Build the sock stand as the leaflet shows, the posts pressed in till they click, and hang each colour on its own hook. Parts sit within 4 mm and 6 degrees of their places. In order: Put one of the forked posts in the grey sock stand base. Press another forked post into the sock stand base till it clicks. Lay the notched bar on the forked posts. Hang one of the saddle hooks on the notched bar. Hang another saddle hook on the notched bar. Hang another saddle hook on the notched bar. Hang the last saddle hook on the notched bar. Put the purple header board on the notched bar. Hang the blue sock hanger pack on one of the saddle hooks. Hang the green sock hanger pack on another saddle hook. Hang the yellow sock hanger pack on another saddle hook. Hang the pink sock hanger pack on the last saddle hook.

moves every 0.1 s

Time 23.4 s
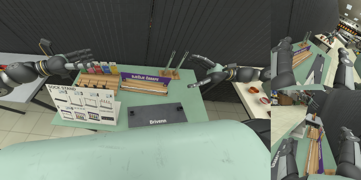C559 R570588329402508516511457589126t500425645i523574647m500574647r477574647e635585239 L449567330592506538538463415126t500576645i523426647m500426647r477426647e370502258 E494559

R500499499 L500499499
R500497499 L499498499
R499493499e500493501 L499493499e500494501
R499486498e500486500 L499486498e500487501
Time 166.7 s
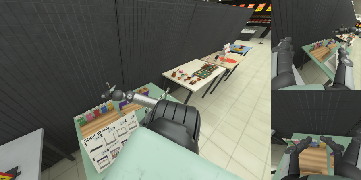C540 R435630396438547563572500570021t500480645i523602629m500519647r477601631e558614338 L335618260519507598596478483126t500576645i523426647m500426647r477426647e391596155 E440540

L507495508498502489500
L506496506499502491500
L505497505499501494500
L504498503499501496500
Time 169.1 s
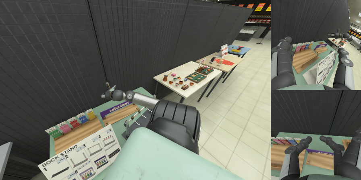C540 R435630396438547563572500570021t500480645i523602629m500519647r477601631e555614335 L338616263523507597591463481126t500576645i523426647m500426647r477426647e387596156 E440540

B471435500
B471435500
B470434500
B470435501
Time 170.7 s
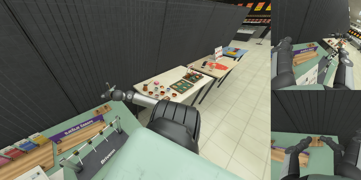C540 R434631396438547563572500570021t500480645i523602629m500519647r477601631e556614336 L337616263523507597591463481126t500576645i523426647m500426647r477426647e388596158 E440540

B493486500
B496492500
hold
hold
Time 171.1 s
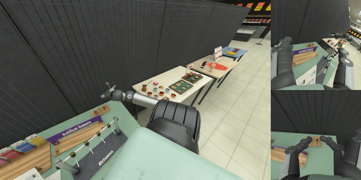C540 R434630396438547563572500570021t500480645i523602629m500519647r477601631e557614337 L337616263523507597591463481126t500576645i523426647m500426647r477426647e389596159 E440540

hold
hold
hold
hold
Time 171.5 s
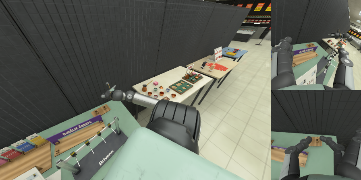C540 R435630396438547563572500570021t500480645i523602629m500519647r477601631e558614338 L338616263523507597591463481126t500576645i523426647m500426647r477426647e390596159 E440540

hold
hold
hold
E501500
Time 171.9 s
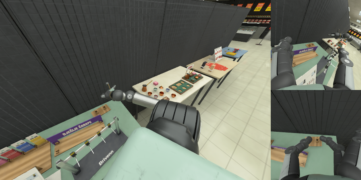C540 R435630396438547563572500570021t500480645i523602629m500519647r477601631e558614337 L338616263523507597591463481126t500576645i523426647m500426647r477426647e390596159 E440540

E514503
E541510
E575518
E605526
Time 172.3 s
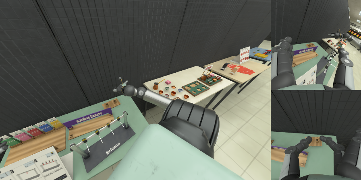C542 R469629406452547574584500554021t500480645i523602629m500519647r477601631e578613324 L348615295542507590585463463126t500576645i523426647m500426647r477426647e378595182 E451542

E623531
E626532
E611528
E583521
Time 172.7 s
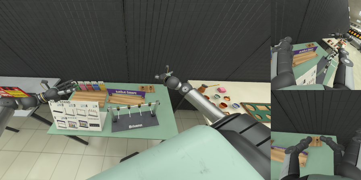C550 R560627398495547588600500506021t500480645i523602629m500519647r477601631e614610273 L400613362581507558556463426126t500576645i523426647m500426647r477426647e370592249 E481550

hold
hold
hold
hold
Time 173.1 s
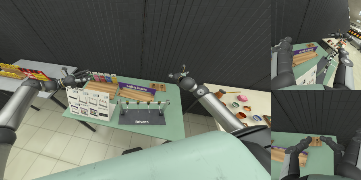C552 R578626390505547588600500494021t500480645i523602629m500519647r477601631e618609260 L415612372587507548547463420126t500576645i523426647m500426647r477426647e373592263 E488551

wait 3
Rt500498501m500501501r500502498
Rt500487504i500494504m500512503r500497502
Rt500472505i500484511m500531504r500489508
Rt500457502i500477514m500542501r500480512
Rt500454497i500478512m500541497r500484509
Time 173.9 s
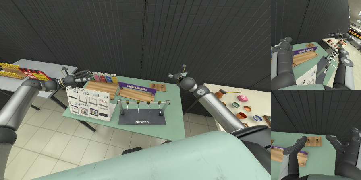C552 R578626390505547588600500494068t500459650i523589639m500544651r477587641e618609260 L415612372587507548547463420126t500576645i523426647m500426647r477426647e373592263 E488551

Ri500485508m500528496r500491504
Rt500480495m500517496r500499500
Rm500508498r500503498
hold
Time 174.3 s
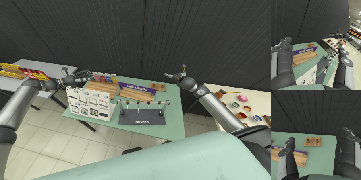C552 R578626390505547588600500494126t500427646i523575646m500573647r477574648e618609260 L415612372587507548547463420126t500576645i523426647m500426647r477426647e373592263 E488551

R498497495500498500500t500500499i500496500m500498499r500497498
R493493485499493499500t500505500i500493500m500493500r500494498
R486494477498488497500t500508500i500491500m500490500r500490498
R477502478497484496500t500510500i500490500m500490500r500493498e510489494
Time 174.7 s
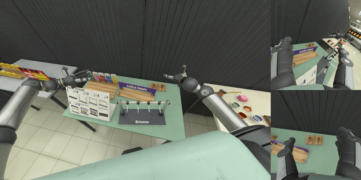C552 R575625385498548587600498504119t500430645i523568647m500567647r477566648e620607257 L415612372587507548547463420126t500576645i523426647m500426647r477426647e373592263 E488551

R469512484497482496500t500510500i500490500m500489500r500492499e507491502
R467520494497482497500t500508500i500489500m500489500r500491500
R468524503497482497500t500506500i500489500m500489500r500490500
R470524509497482496500t500506499i500489500m500489500r500489500
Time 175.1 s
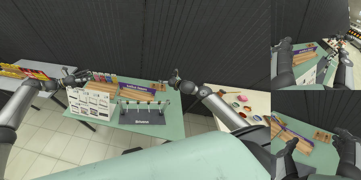C552 R561632382478553582595493530096t500440646i523555647m500554647r477556647e621606260 L415612372587507548547463420126t500576645i523426647m500426647r477426647e373592264 E488551

R471526513497481496500t500506499i500489500m500489500r500489500
R472526516497482497500t500507499i500489500m500488500r500489500
R473527517496482497500t500508500i500488500m500488500r500489500
R473527519496482496500t500509500i500488500m500488500r500488500
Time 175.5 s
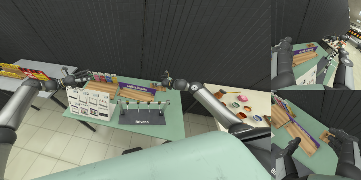C552 R548644389459558570583490556076t500447645i523542647m500540647r477543647e616608272 L415612372587507548547463420126t500576645i523426647m500426647r477426647e373592263 E488551

R473528521497481496500t500510500i500488500m500488500r500488500
R472529522497481497500t500511500i500488500m500488500r500488500
R472531523497482497500t500510500i500488500m500488500r500488500
R471531522497483496500t500510500i500488500m500488500r500488500
